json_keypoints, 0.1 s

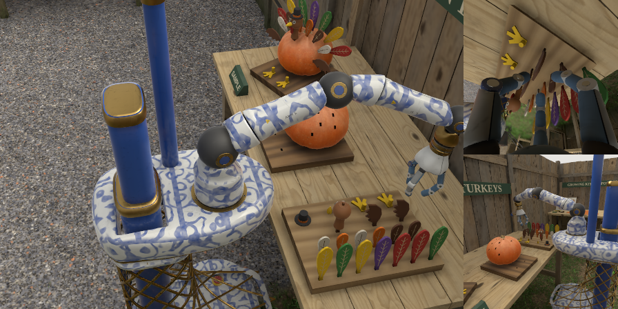R 618 -106 182, -21 0 -98, -1 -100 0, 42, tips 0 -28 146, 25 14 147, -25 14 147. Base. Camera -123 -958 1230, 16 72 -68, 98 -22 0
{"arm": {"points": [643.7, -106.2, 299.5, 618.8, -74.9, 182.2, 618.1, -136.5, 182.1], "thumb": [0.0, -28.5, 146.3], "index": [25.2, 14.2, 146.9], "middle": [-25.2, 14.2, 146.9]}, "base": [0.0, 0.0, 0.000]}

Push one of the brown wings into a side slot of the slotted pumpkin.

{"arm": {"points": [647.9, -104.2, 285.3, 623.7, -73.1, 167.9, 622.8, -134.2, 167.8], "thumb": [0.0, -29.3, 146.3], "index": [24.7, 14.3, 146.1], "middle": [-24.8, 14.3, 146.1]}, "base": [-0.2, 0.1, 0.000]}
